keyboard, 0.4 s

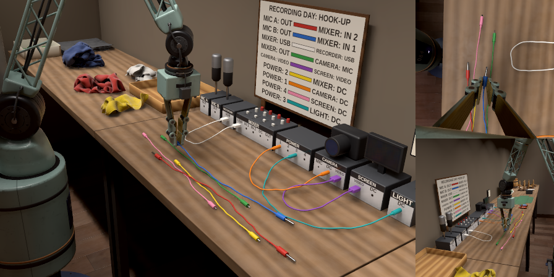R -97 616 1422, -5 99 9, 89 0 45, 12. Base. Camera 686, 0 40 92, 100 -1 0

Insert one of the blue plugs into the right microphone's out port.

> d10 r12 w59 e16 x9
